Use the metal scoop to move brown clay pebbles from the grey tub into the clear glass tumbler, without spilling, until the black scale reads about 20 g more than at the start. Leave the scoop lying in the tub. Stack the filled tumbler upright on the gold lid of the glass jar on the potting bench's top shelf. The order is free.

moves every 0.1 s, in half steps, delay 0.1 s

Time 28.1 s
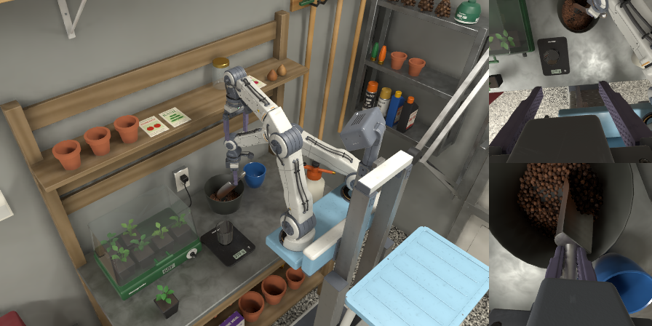C541 R483849619504600504494496600017e543755591 L486740571500600500576500565080e528709521

R497502499531466509500
R497502499531468509500
R499500498532470511500
R502496499532472515500
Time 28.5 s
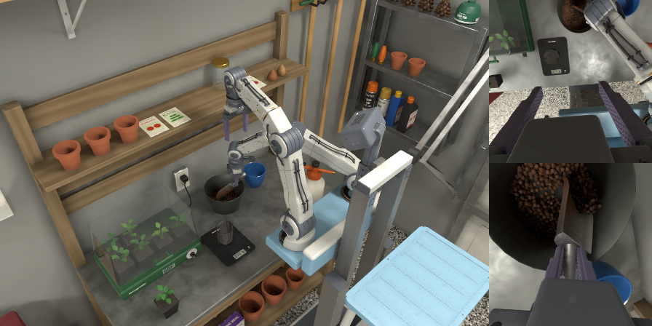C541 R482850619496597524474476594017e545748585 L486740571500600500576500565080e528709521

R504492495531472518500
R505490493529474517500
R505488488526478516500
R506488486523484515500
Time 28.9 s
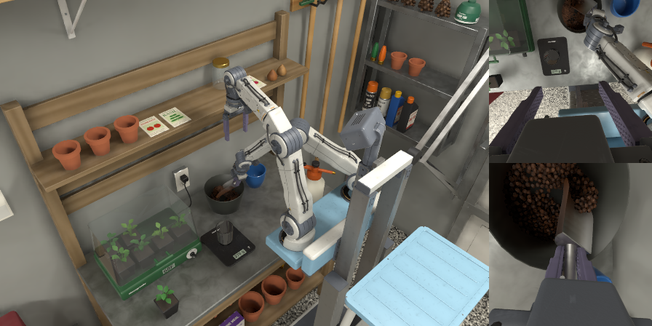C541 R483849619481590540463456582017e548741579 L486740571500600500576500565080e528709521

R507488478522494516500
R508484471522506516500
R511480468522514518500
R511478468523518522500
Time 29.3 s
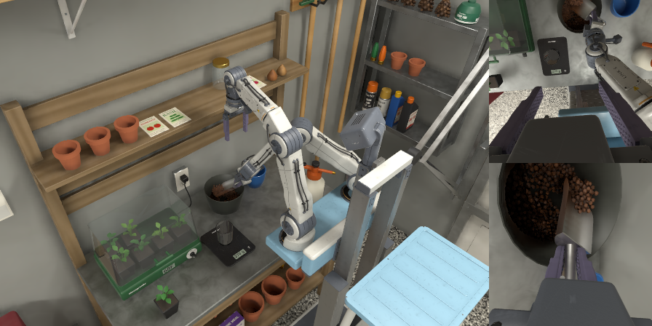C541 R484847614473581552466442574017e548738573 L486740571500600500576500565080e528709521

R511480470525514528500
R511482474529510530500
R512486480532502531500
R510488488532496531500
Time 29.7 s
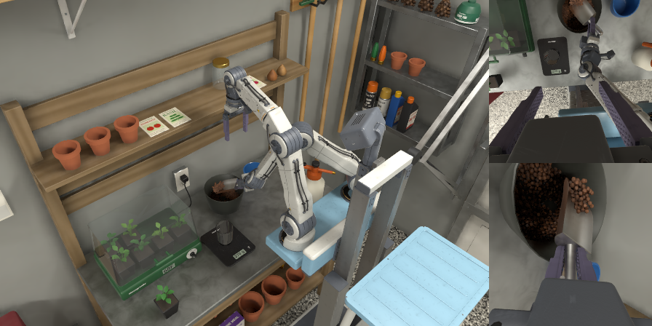C541 R487843609466566566481426565017e547739565 L486740571500600500576500565080e528709521

R510492497530488532500
R507492505528484533500
R506494512524480535500
R502496517521476537500
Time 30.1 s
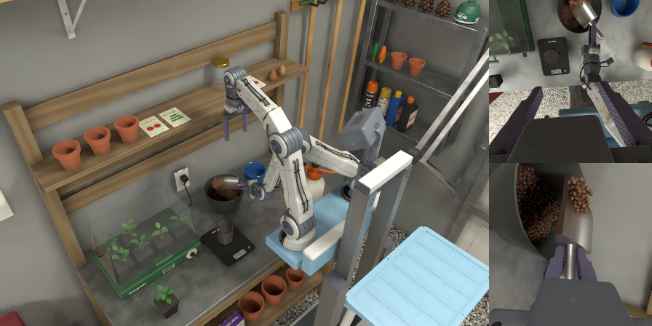C541 R488842609450545574493413548017e544744563 L486740571500600500576500565080e528709521

R502498521515474535500
R502500521511474535500
R502500517506478529500
R504502512500484522500
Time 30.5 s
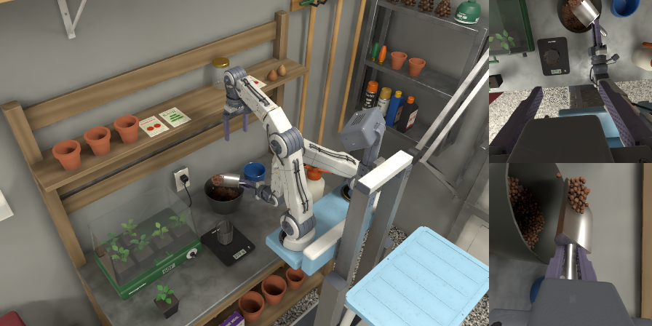C541 R489842613431526568505408540017e539753570 L486740571500600500576500565080e528709521

R501500506500490513500
hold
hold
R500498500
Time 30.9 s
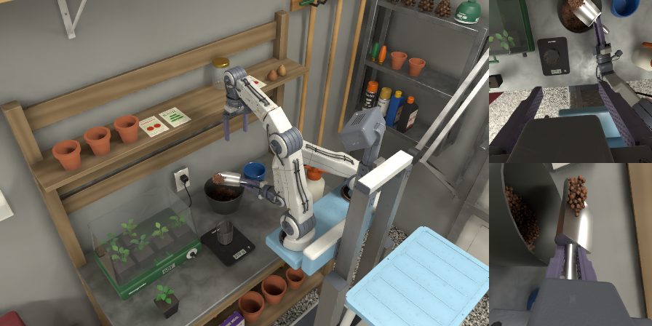C541 R489842614425520564510409540017e538756573 L486740571500600500576500565080e528709521

hold
hold
hold
hold
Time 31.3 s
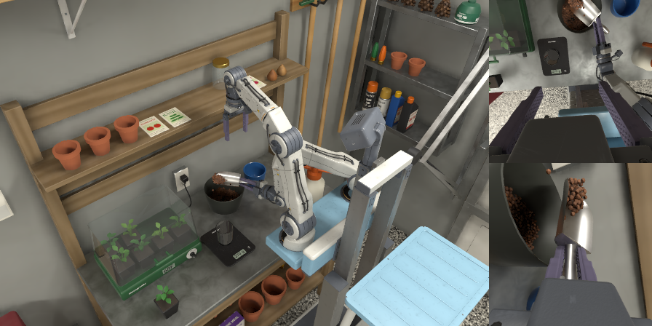C541 R489842614426520564510409540017e538756573 L486740571500600500576500565080e528709521

hold
hold
hold
hold
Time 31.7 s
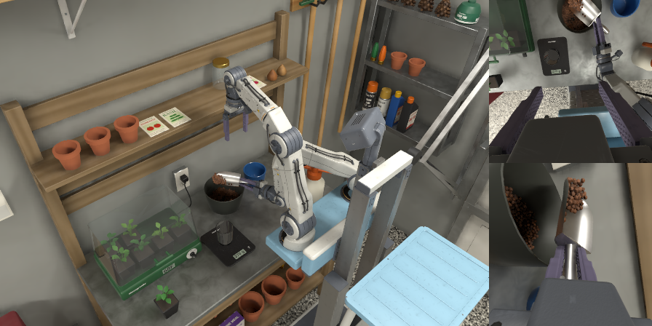C541 R489842614426520564510409540017e538756573 L486740571500600500576500565080e528709521

hold
hold
hold
hold
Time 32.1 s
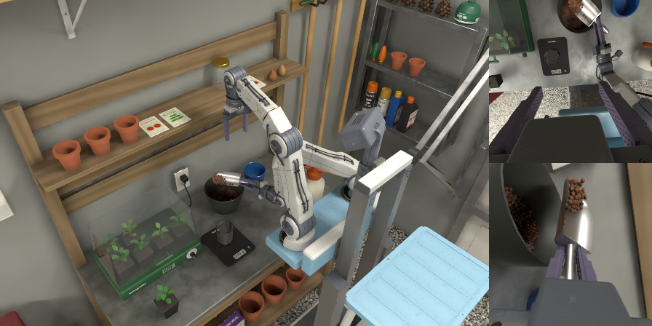C541 R489842614426520564510409540017e538756573 L486740571500600500576500565080e528709521

hold
hold
hold
hold
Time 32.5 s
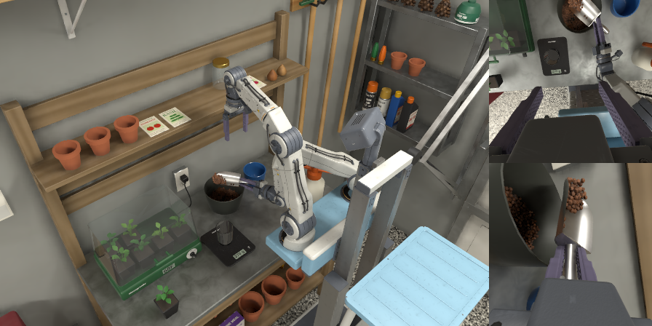C541 R489842614426520564510409540017e538756573 L486740571500600500576500565080e528709521

hold
hold
hold
hold
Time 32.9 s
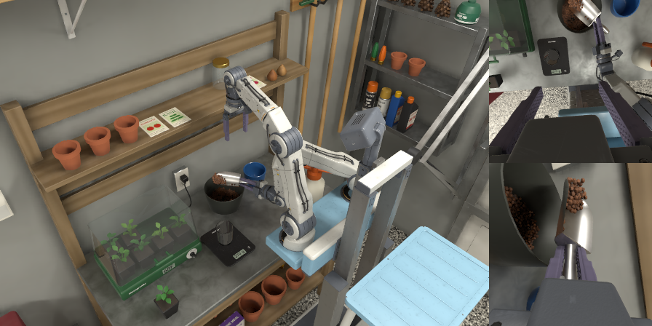C541 R489842614426520564510409540017e538756573 L486740571500600500576500565080e528709521

hold
hold
hold
hold
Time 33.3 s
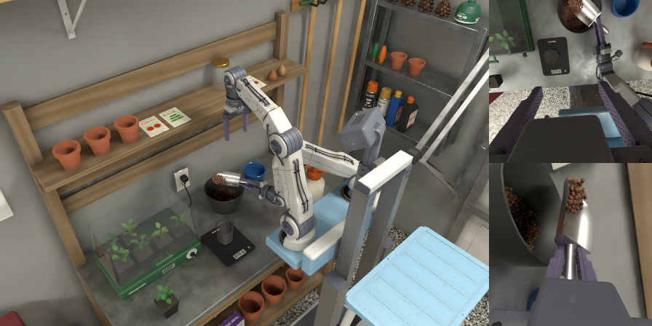C541 R489842614426520564510409540017e538756573 L486740571500600500576500565080e528709521

hold
hold
hold
hold
